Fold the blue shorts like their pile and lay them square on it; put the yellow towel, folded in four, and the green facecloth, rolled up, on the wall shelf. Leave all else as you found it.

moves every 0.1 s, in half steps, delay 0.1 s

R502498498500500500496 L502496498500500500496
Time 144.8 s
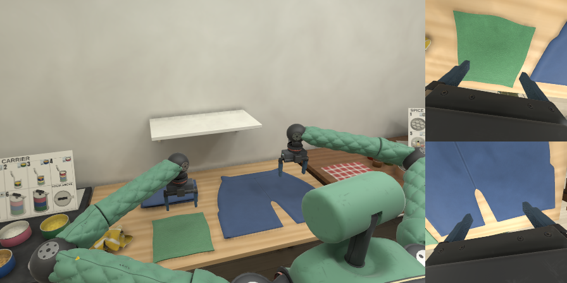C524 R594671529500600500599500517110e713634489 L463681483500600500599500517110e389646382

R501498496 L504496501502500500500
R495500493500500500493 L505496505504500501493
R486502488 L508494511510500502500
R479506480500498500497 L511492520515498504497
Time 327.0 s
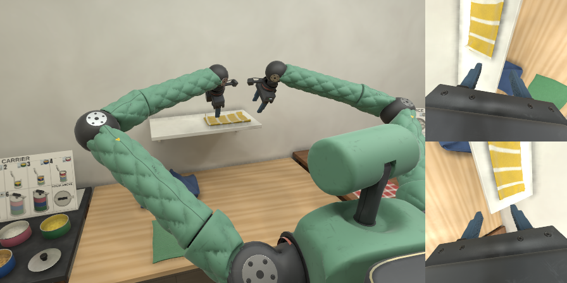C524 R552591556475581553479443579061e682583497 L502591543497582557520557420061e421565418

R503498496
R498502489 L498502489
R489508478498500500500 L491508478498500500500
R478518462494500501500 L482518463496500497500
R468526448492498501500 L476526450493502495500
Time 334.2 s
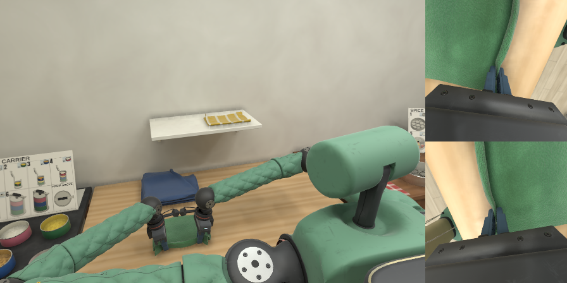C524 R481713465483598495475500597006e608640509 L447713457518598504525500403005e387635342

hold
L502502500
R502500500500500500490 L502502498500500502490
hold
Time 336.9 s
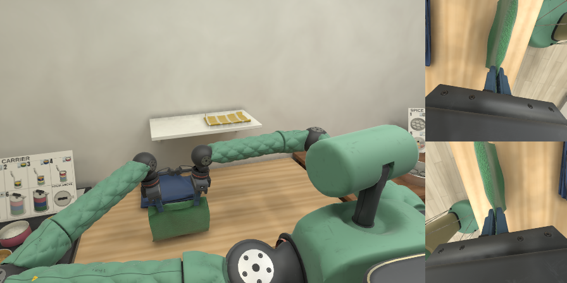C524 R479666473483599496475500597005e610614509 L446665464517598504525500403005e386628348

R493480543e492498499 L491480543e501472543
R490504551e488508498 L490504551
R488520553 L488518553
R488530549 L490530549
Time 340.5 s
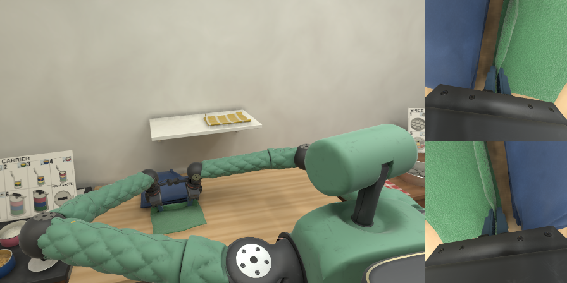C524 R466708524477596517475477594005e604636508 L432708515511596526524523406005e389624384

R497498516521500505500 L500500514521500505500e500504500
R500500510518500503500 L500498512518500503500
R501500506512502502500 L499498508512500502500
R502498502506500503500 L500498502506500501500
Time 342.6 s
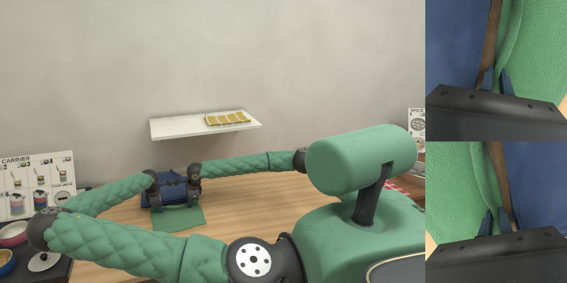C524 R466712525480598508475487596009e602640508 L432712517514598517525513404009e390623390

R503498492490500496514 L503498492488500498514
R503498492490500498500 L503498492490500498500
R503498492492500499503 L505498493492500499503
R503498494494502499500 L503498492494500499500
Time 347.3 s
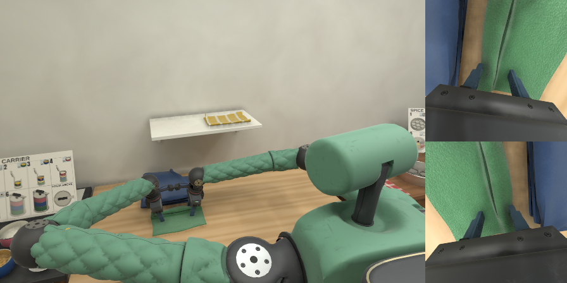C524 R469711515478596515475480595054e606636509 L435711506512597523524520405055e388625377

R503498492500500500508 L503498492500500500507
R506500491 L506500491e502496512
R506500489498500500503 L506500489498500500504e502494511
R504498488 L504498488498500500500
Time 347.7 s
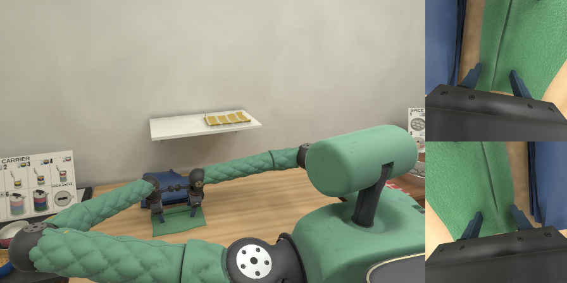C524 R469710513478596516475479594065e606635509 L435710505512596524524521405065e387625376

R504500490496500499503 L504498488496500499503
R504498490 L504498490
R504500490 L504500490498500500500
R503498492 L503498492
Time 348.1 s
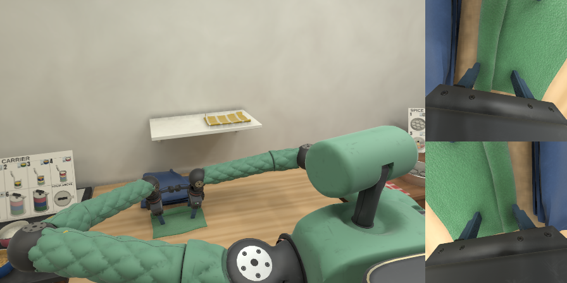C524 R469711512478597514475481595068e606636509 L436711503512597522524519405068e387625375

hold
R503498496
hold
R502498498498500500500
R503496496 L502496498498500500500
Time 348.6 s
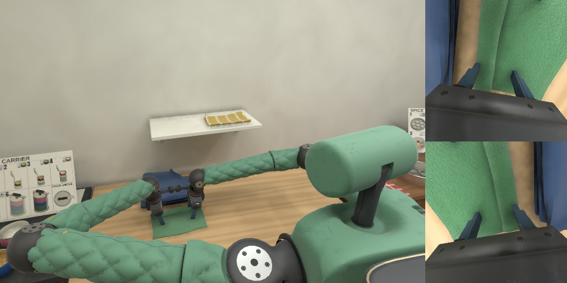C524 R469711511478597514475481595068e606636509 L436711502512597522525518405068e387625375

R503496494494500499500 L505496497494500499500
R503494492492500499500 L505492493492500497500
R506492491488500498500 L506490489488500496500
R506488487486500498500 L504488486486500496500
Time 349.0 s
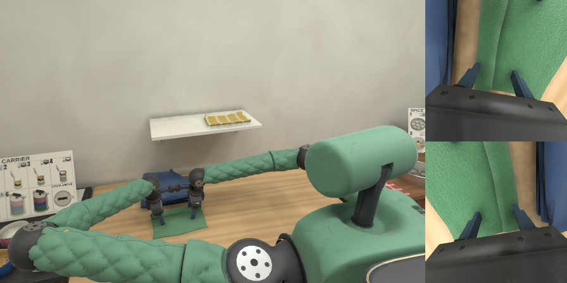C524 R470711510479597510475485596068e606637509 L436710502513597518525515404068e387625376

R506490485486500496500 L504490485486500498500
R505492483488500496500 L505492483488500498500
R505492481490500498500 L507492481490500498500
R505492481492500499500e490510496 L507492481492500499500
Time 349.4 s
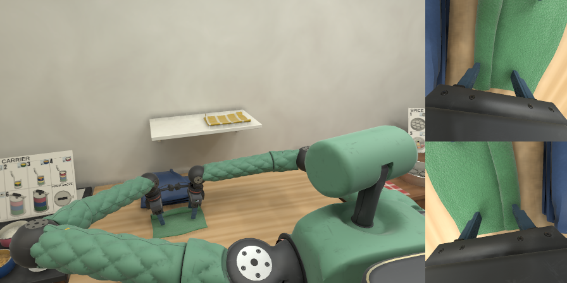C524 R470709508482598501475494597068e606639509 L437709499516598509525505403068e388624377

R507494483e490506496 L507494483494500499500
R504494486496500499500e488508496 L504494486
R506498491e490512496 L504496490
Le501510508
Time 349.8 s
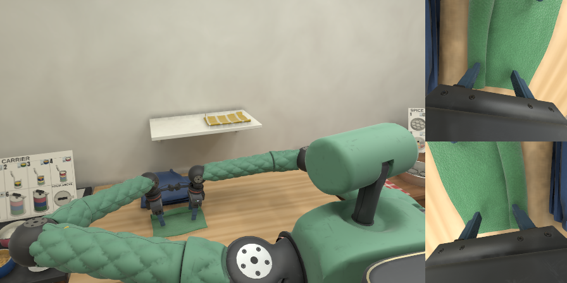C524 R471708505482598497475499597068e607639509 L437708496517598505525501403068e388623377

hold
hold
hold
L502496498
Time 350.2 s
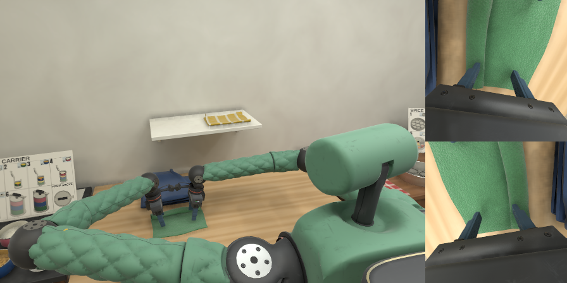C524 R471709504483598496475499597068e607639509 L437709496517598505525501403068e387624376

R502494498
R502490500
R500482502498500500496
R499478508496500499500
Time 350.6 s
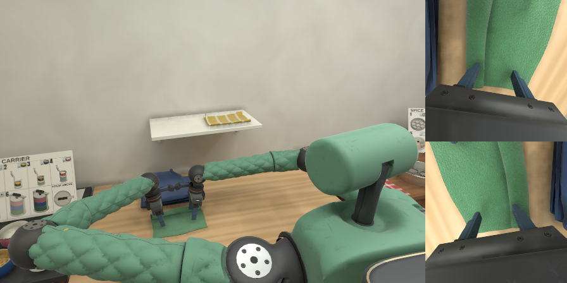C524 R471708504483598496475500597068e607639509 L437709496517598505525501403068e387624376

R497478516494500499495
R496484524492500497500
R495492530492500497500
R493496529492500499500
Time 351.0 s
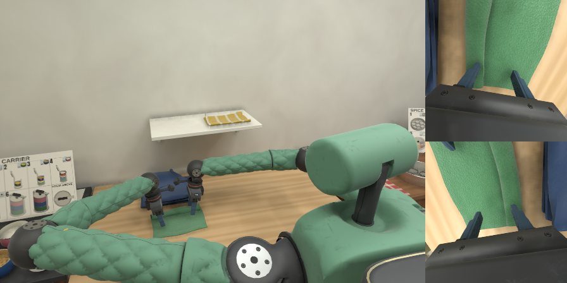C524 R470704508484598491475505597063e606639509 L437708496517598505525501403068e387624376

R495498530490500498500e471516491
R496506526488500498500e465518490
R497514522488500498497
R498522512488500498500
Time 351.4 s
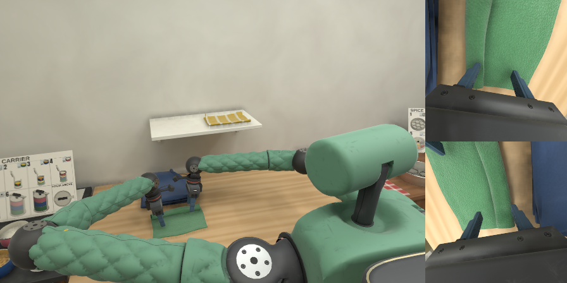C524 R468706515486597482475514596063e602642507 L437708496517598505525501403068e387625376

R502524502490500496496
R502520498492500497500
R503512496494500499500
hold
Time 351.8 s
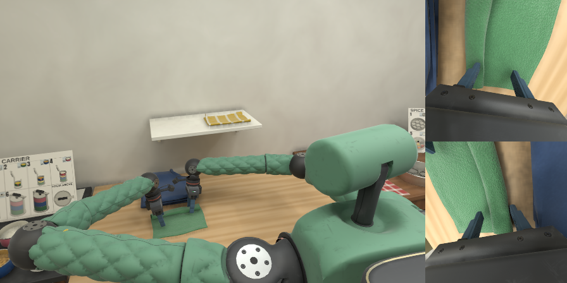C524 R468711516488596476475520595059e600646506 L437709496517598505525501403068e387625376

R503498496
hold
hold
L502490498
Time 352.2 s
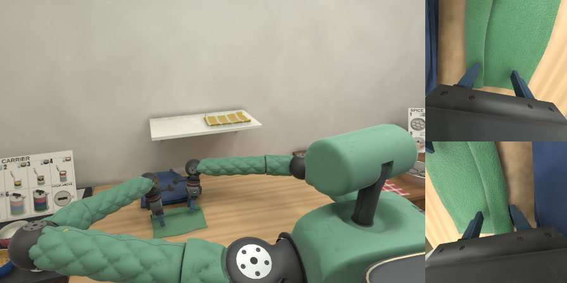C524 R468711515488596476475520595059e600646506 L437708496517598505525501403068e387625376

L502484500498500500496
L501478506496500499500
L498476512494500499495
L497482520492500499500e509484544
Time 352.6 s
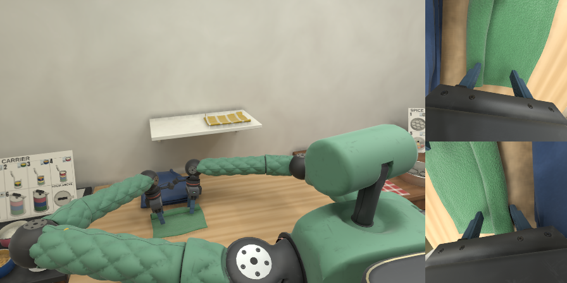C524 R468711515488596476475520595059e600646506 L437705497517598503525498403063e388624378

L496490528492500499500
L495494532490500498500
L493496529490500496500
L496504526488500496500
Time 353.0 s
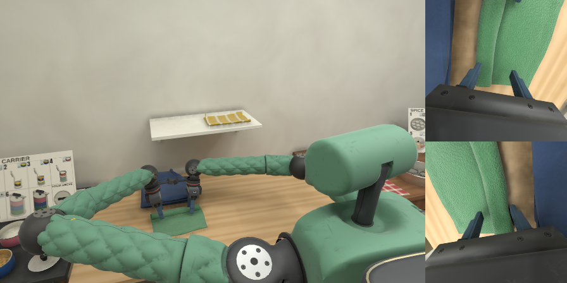C524 R468711516488596476475520595059e600646506 L435704503519598496525491404063e390621387

L497512520488500498497
R502496498 L500520512488500498500
L501522504488500498500
L500520498492500499500
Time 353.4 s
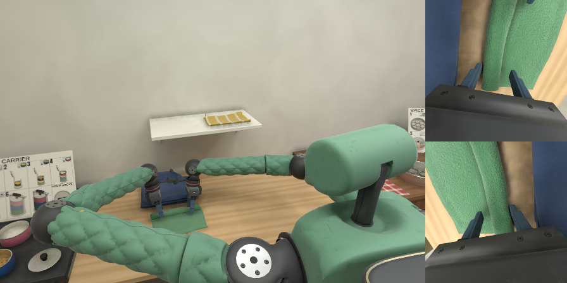C524 R468711516488596476475520595059e600646506 L435708506521597488525483405060e391621393

L503514496494500499500
hold
L502498498
hold
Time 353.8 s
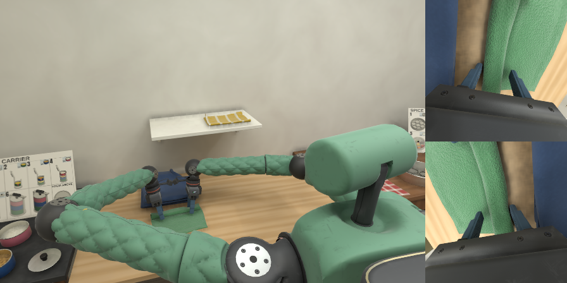C524 R468711516488596476475520595059e600646506 L435711506522596485525479405060e392622396

hold
L502496498500500500497
R503496496500500500494 L503496496500500500493
hold
R503496494500500500492 L503496496500500500493
R503498494
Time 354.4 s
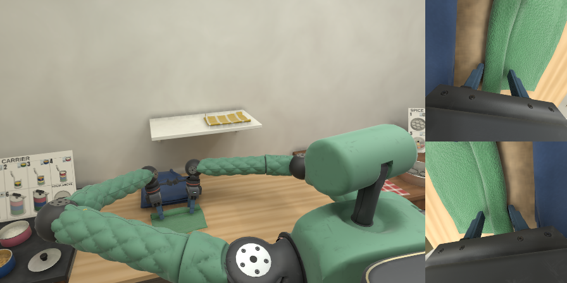C524 R468711515488596476475521595048e600646506 L435711506522596485525479405047e392622396

R503498494500500500494 L503496496500500500494
R503498494
R503496496502500500494 L503496496502500500494
R503496496508500503500 L502496498508500501500e501500504
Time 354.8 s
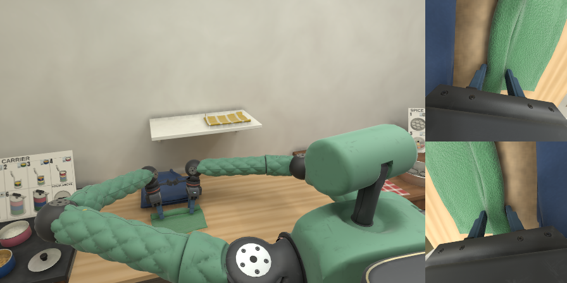C524 R469711514488596476475521595036e600647506 L435711506522596485524479405035e392622396

R503494496517500505494 L502494498515500504494e497500491
R503492496525500506500 L502492498525500506500
R502492498529500507497 L503494494529500507497
R502494498529500507500 L501494496529500507500
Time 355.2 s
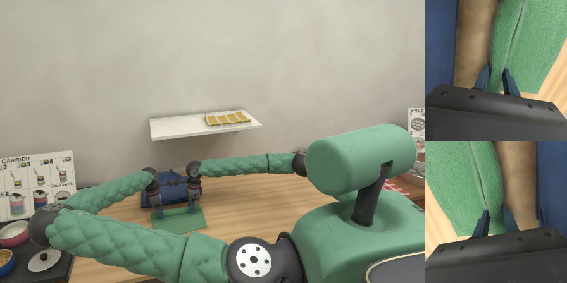C524 R469711514484598492475504597027e603642508 L435711505519598500525495403027e390623388

R502494498529502509497e502476502 L500494498529498509497
R502494498529502509500 L502494498531498509500
R502492498531500507497 L502494498531500507497
R502494498531500507500 L502492498529500507500
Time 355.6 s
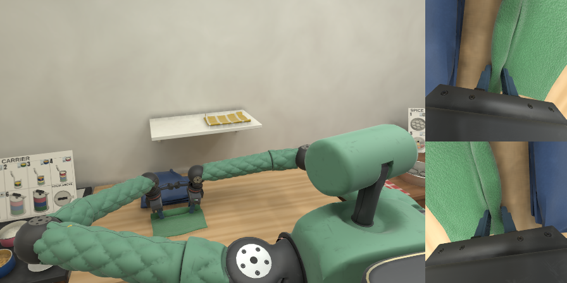C524 R469710514479597510476485596021e605637509 L435710505513597519525515404021e388624380

R502492498529500507497 L502494498529500507497
R502494498529500507500 L503494496531500507500
R502494498531500507497 L503494496531502509497
R503494496531498507500 L503492496531502509500
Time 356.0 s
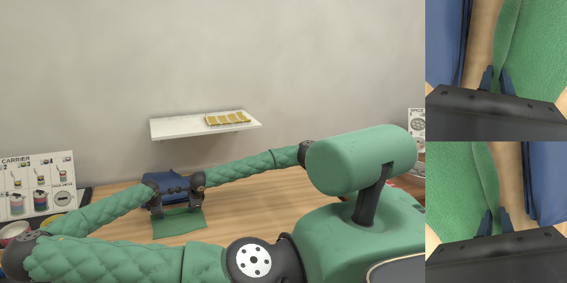C524 R469709514474591533477461589015e606631509 L435709505508591541523539411015e386628368

R503492496531498509500e485484496 L502494498531500507500
R503494496529500509500 L503494496529500507500e500508476
R503494496529500507500 L503496494529500507500
R503492494529500507500 L505492497531500507500
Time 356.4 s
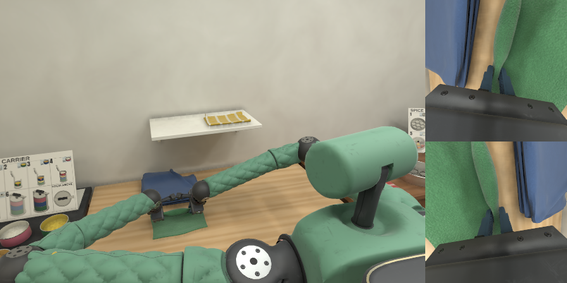C524 R469709514469581549479444580015e605627508 L435709505503582557521556419015e386631361

R503500492529500507497 L503498492529500507497
R503496494525500506509 L505494495525500506496
R503496494523500506500 L503494494523500506509
R504494499517502505500 L503496496517500505500
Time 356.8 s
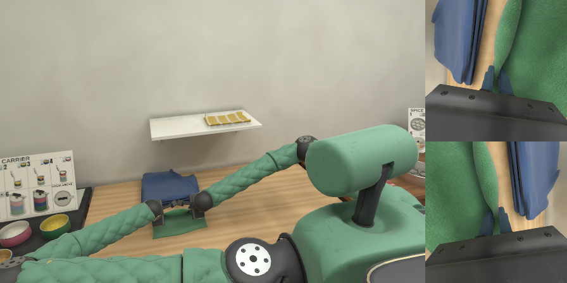C524 R469708513465569563482429568014e603625508 L435708504500569572518571432012e386633355

R502496498512500504500 L503496496512500504500
R502496498506500501500 L502496498506500501500
hold
hold
